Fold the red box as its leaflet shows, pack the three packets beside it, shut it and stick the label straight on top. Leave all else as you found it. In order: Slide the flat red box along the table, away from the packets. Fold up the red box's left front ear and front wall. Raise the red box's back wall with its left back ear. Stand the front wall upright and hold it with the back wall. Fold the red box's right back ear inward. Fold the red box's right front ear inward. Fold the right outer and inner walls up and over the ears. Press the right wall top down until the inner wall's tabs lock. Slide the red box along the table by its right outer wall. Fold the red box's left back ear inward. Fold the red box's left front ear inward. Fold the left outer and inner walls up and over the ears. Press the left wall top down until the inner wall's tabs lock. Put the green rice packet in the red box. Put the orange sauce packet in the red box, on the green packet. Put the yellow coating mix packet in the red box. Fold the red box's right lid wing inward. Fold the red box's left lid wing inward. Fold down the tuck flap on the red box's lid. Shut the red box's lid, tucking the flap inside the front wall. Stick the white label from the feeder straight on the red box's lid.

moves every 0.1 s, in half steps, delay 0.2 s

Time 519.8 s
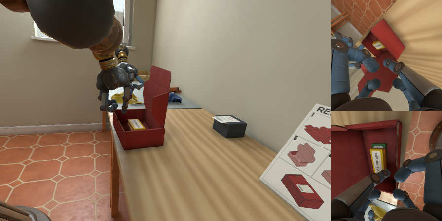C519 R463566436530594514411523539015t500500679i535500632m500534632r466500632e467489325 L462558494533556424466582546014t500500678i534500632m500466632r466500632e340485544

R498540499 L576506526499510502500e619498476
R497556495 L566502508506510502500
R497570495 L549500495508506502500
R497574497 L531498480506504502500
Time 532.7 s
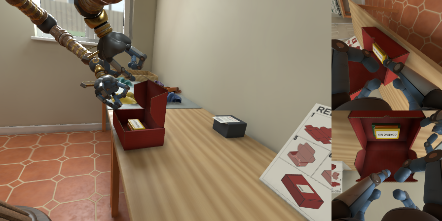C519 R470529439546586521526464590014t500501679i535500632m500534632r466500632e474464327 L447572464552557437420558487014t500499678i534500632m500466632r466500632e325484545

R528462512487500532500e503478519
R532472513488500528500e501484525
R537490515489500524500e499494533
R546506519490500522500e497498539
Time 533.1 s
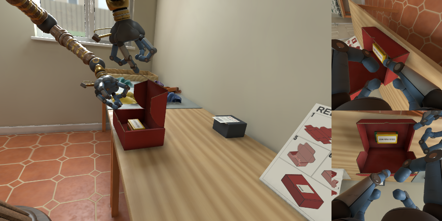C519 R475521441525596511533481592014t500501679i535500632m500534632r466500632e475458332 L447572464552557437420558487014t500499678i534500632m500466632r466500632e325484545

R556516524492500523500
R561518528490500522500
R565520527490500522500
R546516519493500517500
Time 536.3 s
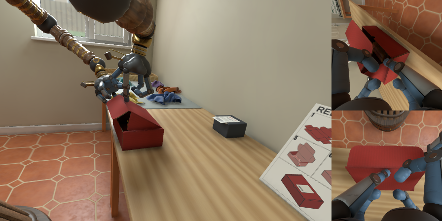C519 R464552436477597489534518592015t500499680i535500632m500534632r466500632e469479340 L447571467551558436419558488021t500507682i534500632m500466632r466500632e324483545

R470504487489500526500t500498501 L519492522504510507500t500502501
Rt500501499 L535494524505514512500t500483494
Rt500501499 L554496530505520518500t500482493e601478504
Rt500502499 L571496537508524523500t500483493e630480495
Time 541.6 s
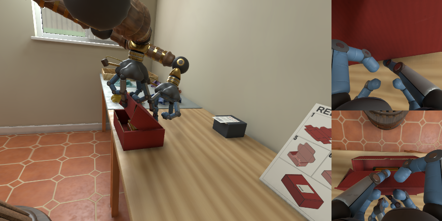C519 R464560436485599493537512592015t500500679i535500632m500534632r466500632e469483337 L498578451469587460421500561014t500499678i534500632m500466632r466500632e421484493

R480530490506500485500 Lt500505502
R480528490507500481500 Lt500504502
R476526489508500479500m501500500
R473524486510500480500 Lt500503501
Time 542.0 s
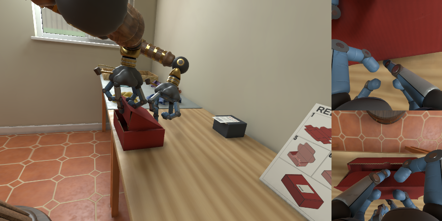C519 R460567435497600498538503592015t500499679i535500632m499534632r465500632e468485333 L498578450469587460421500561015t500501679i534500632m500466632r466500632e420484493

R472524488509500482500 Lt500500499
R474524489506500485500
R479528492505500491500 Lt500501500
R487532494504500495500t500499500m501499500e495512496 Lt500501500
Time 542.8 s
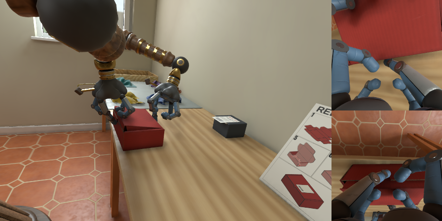C519 R454579432515599505537489592014t500500678i535500632m500534632r466500632e466492328 L498579450469586460421500561016t500501679i534500632m500466632r466500632e420484493

R497520497
hold
R499504498500500500500
Rm500500501
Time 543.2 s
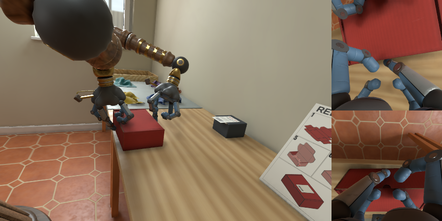C519 R454583432516598506537488592015t500500679i535500632m501534632r466500632e464494328 L497578450469587460421500561015t500501679i534500632m500466632r466500632e420484493

hold
Rm499500501
hold
R497492497 L502492507
R493474496r500501500 L512482516
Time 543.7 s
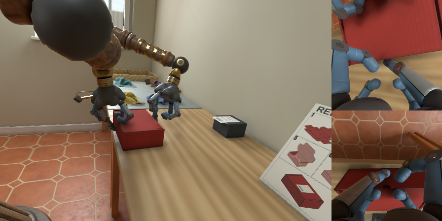C519 R454583432517598507537488592015t500500679i535500632m500534632r466500632e464494327 L498578451469586460421500561015t500501679i534500632m500466632r466500632e421484493

R491456487501500498500 L512472522501500498500
R492444477502500494500e512474480 L503468526501498496500
R494436463502500492500r500499500e516466467 L489462530502496494500
R495434451503500488500r500499500e514466452 L478452535502494492500e467476564
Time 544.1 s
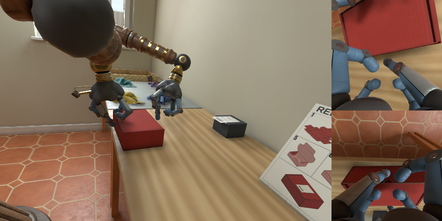C519 R453575429518598507537486592015t500500679i535500632m500534632r466501632e466491325 L500574455471587460420501560015t500501679i534500632m500466632r466500632e421481495

R506442435506500487500e508468434 L468438547503490490500e449470585
R517456424506500487500e503470418 L458426559503486488500e431468597
R524466415504500487500e497472410 L445434570503484488500e417462601
R527472412504500487500e491472406 L431454574503480488500e402466597
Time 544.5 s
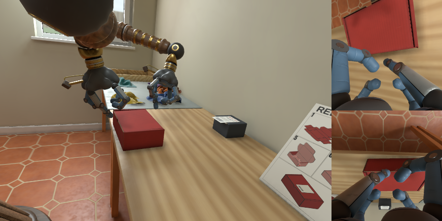C519 R455563416528595512535479591015t500500679i535500632m500534632r466500632e468484310 L494561466481590461416505554015t500501679i534500632m500466632r466500632e408474515

R530476411504500487500e485470400 L420472577503476488500e387484591
R528476410504500487500e479468398 L413480579503476490500e378492580
R520480429503502490500e481474422 L431488561502480494500e408496553
R510490465 L467494528
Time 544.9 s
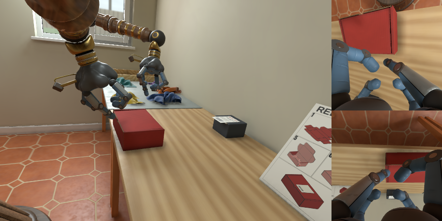C519 R462557396537592515532472590015t500500679i535500632m500534632r466500632e465477287 L478554483496593462409512540015t500501679i534500632m500466632r466500632e381468537

hold
hold
R500500500500500500500
L497498497
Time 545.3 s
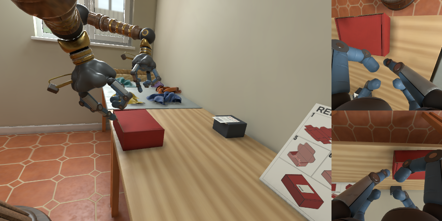C519 R463556392539591515532471590015t500500679i535500632m500534632r466500632e463475282 L474553487498593462407513536015t500501679i534500632m500466632r466500632e376468540

hold
L494496498501500498500
hold
hold
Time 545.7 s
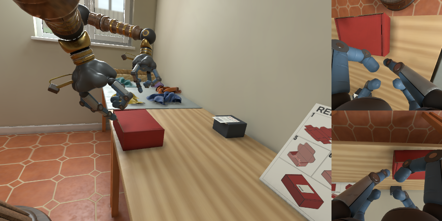C519 R463555392539591516532471590015t500500679i535500632m500534632r466500632e463475282 L474553487498593462408513536015t500501679i534500632m500466632r466500632e375468540

hold
Rt500495503i501500505m500501505r499500505
Rt500468511i511500525m500512525r488500525 L499498498
Rt500429511i540500544m500540544r460500544
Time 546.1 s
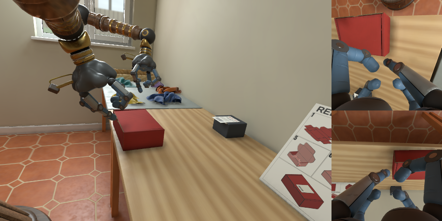C519 R463556392539591516532471590018t500497680i535500635m500535635r465500635e463475282 L474553487498593462408513536015t500501679i534500632m500466632r466500632e375468540

Rt500414502i560500541m500560541r440500541
Rt500421490i559500523m500559523r441500523
hold
Rt500478492i520500498m500521498r479500498
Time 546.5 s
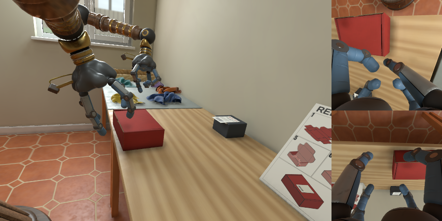C519 R463556392539591516532471590157t500412687i589500681m500589681r411500680e463475282 L474553487498593462408513536015t500501679i534500632m500466632r466500632e375468540

hold
hold
hold
hold
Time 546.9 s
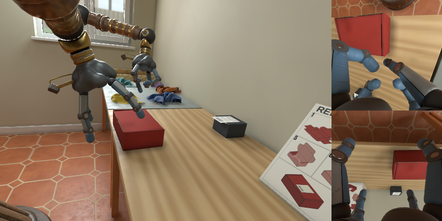C519 R463556392539591516532471590195t500390679i609500679m500609679r391500679e463475282 L474553487498593462408513536015t500501679i534500632m500466632r466500632e375468540

Rt500502500i496500501m500497501r505500501 L499498498
Rt500509503i493500502m500493502r507500502
Rt500509503
Rt500509503i493500502m500493502r507500502
Rt500509503i493500502m500493502r507500502
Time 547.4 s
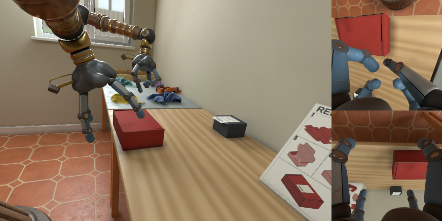C519 R463556392539591516532471590191t500395680i605500680m500606680r395500680e463475282 L474553487498593462408513536015t500501679i534500632m500466632r466500632e375468540

Rt500509503i493500502m500493502r507500502
Rt500510503i493500502m500493502r507500502
Rt500510502i493500501m500493501r507500501
Rt500510502i493500501m500493501r507500501
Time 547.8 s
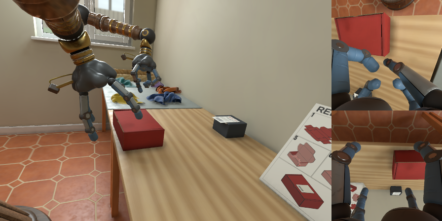C519 R463556392539591516532471590170t500407684i596500682m500597682r403500682e463475282 L474553487498593462408513536015t500501679i534500632m500466632r466500632e375468540

Rt500510501i493500501m500493501r507500501
Rt500510501i493500501m500493501r507500501
Rt500510501i493500501m500493501r507500501
Rt500510501i493500501m500493501r507500501 Lt500505502i498500501m500502501r502500501
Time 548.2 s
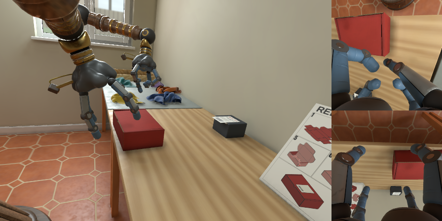C519 R463556392539591516532471590152t500418686i589500683m500590684r410500683e463475282 L474553487498593462408513536015t500501679i534500632m500466632r466500632e375468540

Rt500510501i493500501m500493501r507500501
Rt500510501i493500501m500493501r507500501 Lm500502501r502500501
Rt500510500i493500501m500493501r507500501 Lt500505502i498500501m500502501r502500501
Rt500510499i493500500m500493500r507500500 Lt500505502i498500501m500502501r502500501
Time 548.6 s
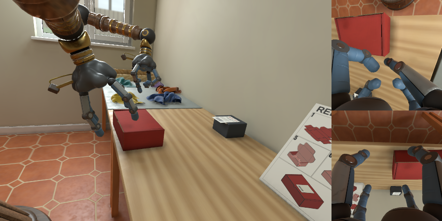C519 R463556392539591516532471590129t500432688i580500685m500581685r419500684e463475282 L474553487498593462408513536018t500505681i533500633m500468633r468500633e375468540

Rt500511499i493500500m500493500r507500500 Li498500501m500502501r502500501
Rt500511499i493500500m500493500r507500500 Lt500505502i498500501m500502501r502500501
Rt500511498i493500500m500493500r507500500 Lt500505502i498500501m500502501r502500501
Rt500511498i493500500m500493500r507500500 Li498500501m500502501r502500501
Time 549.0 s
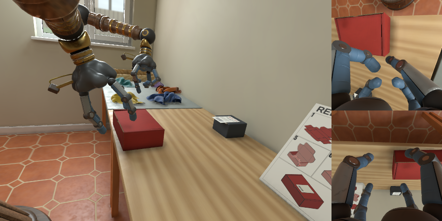C519 R463556392539591516532471590111t500444687i573500685m500574685r426500685e463475282 L474553487498593462408513536021t500510683i531500634m500469634r469500634e375468540

Rt500511498i493500500m500493500r507500500 Lt500505501i498500501m500502501r502500501
Rt500511498i493500500m500493500r507500500 Lt500505501i498500501m500502501r502500501
Rt500510497i493500499m500493499r507500499 Lt500505501i498500501m500502501r502500501
Ri493500499m500493499r507500499 Lt500505501i498500501m500502501r502500501
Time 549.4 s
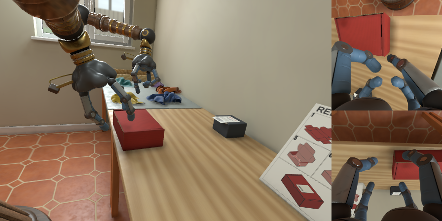C519 R463556392539591516532471590089t500457685i565500685m500566685r434500685e463475282 L474553487498593462408513536024t500516685i529500635m500472635r472500636e375468540

Rt500505497i493500499m500493499r507500499 Lt500505501i498500501m500502501r502500501
Rt500504497i493500499m500493499r507500499 Lt500505501i498500501m500502501r502500501
Rt500504498i493500499m500493499r507500499 Lt500505501i498500501m500502501r502500501
Rt500503498i493500499m500493499r507500499 L501498498t500505501i498500501m500502501r502500501
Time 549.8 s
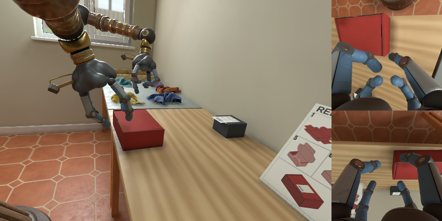C519 R463556392539591516532471590072t500466681i557500684m500558684r442500684e463475282 L474553487498593462408513536029t500522686i527500636m500474636r474500637e375468540

Rt500502499i493500499m500493499r506500499 Lt500505501i498500501m500502501r502500501
Ri494500499m500494499r506500499 Lt500505501i498500501m500502501r502500501
Ri494500499m500494499r506500499 Lt500505501i498500501m500502501r502500501
Ri494500498m500494498r506500499 Lt500505501i498500501m500502501r502500501
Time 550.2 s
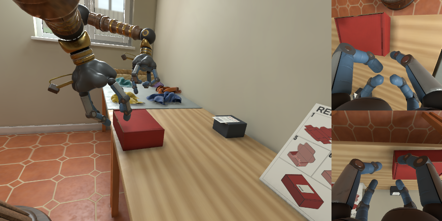C519 R463556392539591516532471590060t500470679i549500683m500550683r450500683e463475282 L474553487498593462408513536033t500528687i525500637m500476638r476500638e376468540

Ri494500499m500494499r505500499 Lt500505501i498500501m500503501r503500501 B503498499
Ri495500499m500495499r505500499 Lt500505501i497500501 B511491498
Ri496500499m500496499r505500499 Lt500505500m500503501r503500501 B520484497
Ri495500499m500495499r504500499 Lt500505500i497500501 B525480496
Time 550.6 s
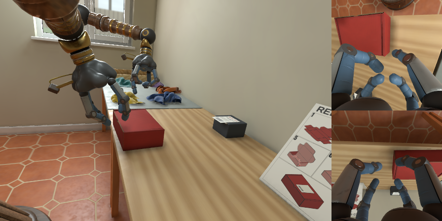C519 R464555391539591515532471590053t500470679i542500681m500543681r457500681e465475281 L476553486499593462408514536036t500535689i522500639m500479639r479500640e378468539

Ri495500499r504500499 Lt500505500m500503501r503500501 B522483496
Rm500496499r504500499 Lt500505500i497500501 B512490497
Ri496500499m500496499 Lt500505500m500503500r503500500
Ri496500499m500496499r504500499 Lt500505500i497500500m500503500r503500500
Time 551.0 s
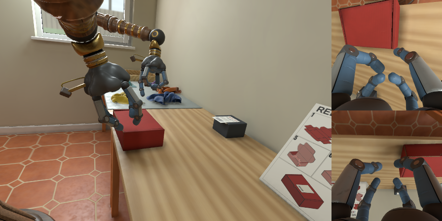C519 R477556385539591515534471589049t500470679i537500680m500539680r461500680e475475275 L489554479497593463408512537039t500540689i519500640m500481640r481500641e391468534

Ri496500499r504500500 Lt500505500i497500500
Ri496500500m500497500 Lt500505500m500503500r503500500
Ri496500500m500497500r504500500 Li497500500
Rm500496500r504500499 Lt500501500m500503500r503500500
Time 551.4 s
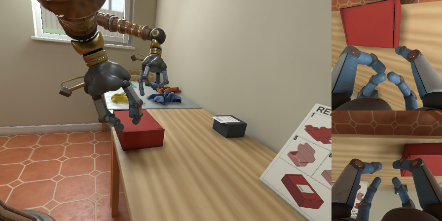C519 R474555386540591515533471590045t500470679i533500679m500535680r465500680e474475276 L486553480498593462408513537043t500546689i516500640m500484640r484500641e389468534

Ri498500499m500496499r504500499 Li497500500
Li497500500m501503500r503500500
Li497500500m501503500r503499500
R498498499t500499500i501500500m500501500r500501500 Li497500500m501503500r503499500
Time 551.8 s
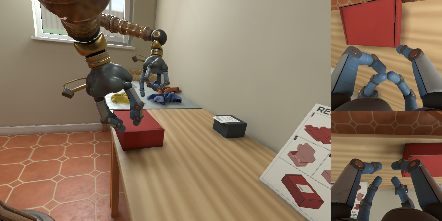C519 R476556385539591515534471589041t500470679i530500679m500531679r469500679e474475275 L488553479498593462408513537043t500548689i515500642m499486641r486501642e390468534

R525504523492490492500t500493500i507500500m500506500r494500500 Li497500500m501503500r503499500
R559510557481476478500i508500500m500507500r493500500 Li497500500m500503500r503499500
R579512577473468470500t500494500e550460623 Li497500500m500503500r503499500
R581510582473468468500i503500500e541458623 Li497500500m500503500r503499500
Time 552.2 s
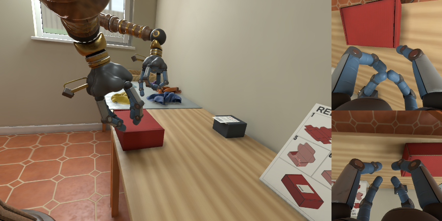C519 R482557391545589513523475594049t500465679i534500679m500534679r466500679e479473285 L488553479498593462408513537042t500548689i515500644m500487644r487501644e390468534

R580510580473468468500e530462618 Li497500500m500503500r503499500
R579510577473466468500e519470613 Li497500500m500503500r503499500
R579510577473466468500e512472609 Li497500500m500503500r503499500
R579510575473466468500e505478605 Li497500500m500503500r503499500
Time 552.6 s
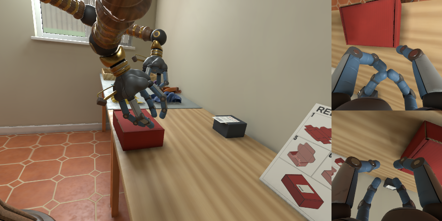C519 R499559407560580508498491600054t500463679i537500679m500537679r463500679e486465311 L488554480498593462408513537041t500548689i515500646m500488646r487501647e390468534

R581510576473466468500e498486599 Li497499500m500503500r503499500
R583510576475466469500e493488595 Lt500499499i497499500m500503500r503499500
R581512576475466469500e488496592 Li497499500m500503500r503499500
R581512576473466468500e483514580 Lt500498499i497500500m500503500r503499500
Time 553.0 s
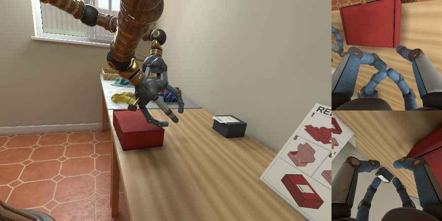C519 R518562424575565510474516595055t500463679i537500679m500537679r463500679e486460334 L488553480498593462408513537040t500548689i514500649m500488648r487501649e390468534

R581510576473466468500e480540559 Lt500496499i497500500m500503500r503498500
R582512574475466469500e478560542 Lt500496499i497500500m500502500r503498500
R580512571475466469500e475562539 Lt500496499i497500500m500502501r503498500
R578512571475466470500e472566536 Lt500498499i497500500r503499500
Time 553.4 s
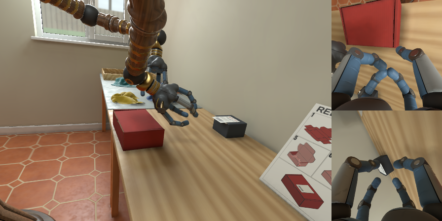C519 R537564442585549518458542580055t500463679i537500679m500537679r463500679e482467348 L488553480498593462408513537037t500545687i514500651m500489651r488502651e390468534

R569518560480472476500e469572529 Lt500498499i497500500m500502501r502499500
R558528540486480482500 Lt500498499i497500500m500501501r502499501
R545536525492488490500 Lt500498498i497500500
R536540514499494496500 Lt500498498i497500500m501500501r501499501
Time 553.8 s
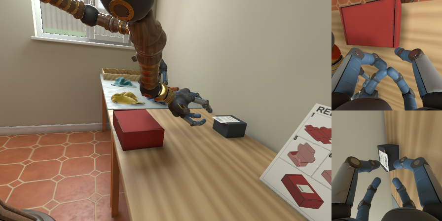C519 R555569459588536530453565560055t500463679i537500679m500537679r463500679e475480356 L488553480498593462408513537033t500541686i513500653m499489653r488501654e390468534

R520530503 Lt500497498i497500500m501500501r501499501
R507512498 Lt500495498i498500500m501500501r500499501
Lt500495498i498500501m501500501r500499501
Lt500496498m500500501r500499501
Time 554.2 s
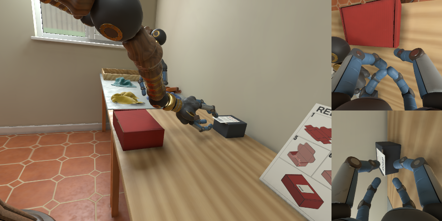C519 R560575461588534532453566558055t500463679i537500679m500537679r463500679e471486361 L488553480498593462408513537030t500538684i512500655m500488655r488501655e390468534

Lt500497498i499500501m500500501r500499501
Lt500497498i500500501m500500501r500499501
R499496496 Lt500497498i500499502m500500501r500499501
Lt500497498m500500501r500500501
Li501499502m500500501r500500501
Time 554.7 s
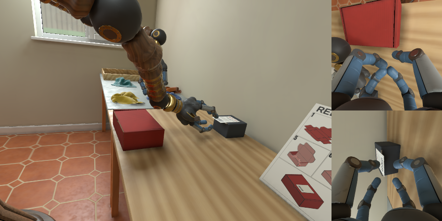C519 R561575461588534532453566558055t500463679i537500679m500537679r463500679e471486360 L488553480498593462408513537024t500531680i512500658m500487657r487500658e390468534

Li501500502m500500501r500500501
Li501500502m500500501r500500502
Li501500502m500500501
R502498499t500504500i497500500m500496500r505500500 Li501500502m500500501r499500502
R514498504t500505500i495500500m500495500r506500500 Li501500502m500500501r499500502
R523498506t500505500 Li501500502m500500501
R525500507t500505500i495500500m500495500r506500500 Li501500502m500500502r499500502
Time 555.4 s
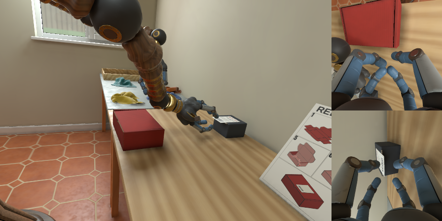C519 R562575461588534532453566558052t500464679i536500679m500536679r465500679e471486361 L488553480498593462408513537023t500529679i514500661m500486659r486500660e390468534

R528500505t500505500i495500500m500495500r506500500 Li501500502r499500502
R525498507t500505500i495500500m500495500r506500500 Li501500502m500499502
R521498506t500505500i495500500m500495500r506500500 Li501500502m500499502r499500502
Rt500505500i495500500m500495500r506500500 Li501500502r499500502
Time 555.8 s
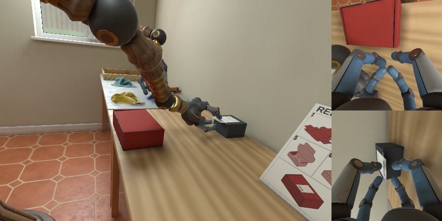C519 R568575464588534532453566558039t500471679i530500679m500530679r472500679e467489366 L488553480498593462408513537024t500529679i516500664m500486661r485500663e390468534

R501496498t500505500i495500500m500495500r506500500 Li502500502m500499502r499500502
Rt500505500i495500500m500494500r506500499 Li502500502m500498502r498500502
Rt500505500i495500500m500494500r507500499
Rt500505500i495500500m500494500r506500500 Li501500502m500498502r498500502
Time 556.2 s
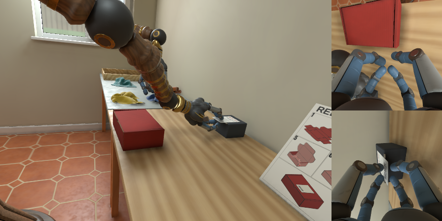C519 R570575464588534532453566558028t500477679i525500679m500524679r478500680e466490368 L488553480498593462408513537025t500529679i517500666m500485663r484500665e390468534

Rt500505500i495500500m500494500r505500500 Li501500502
Rt500505500i494500500m500494500r505500500 Li501500502
Rt500505500i494500500m500494500r506500500 Li502500502m500499502r499500502
Rt500505500i494500500m500493499r506500500 Li502500502
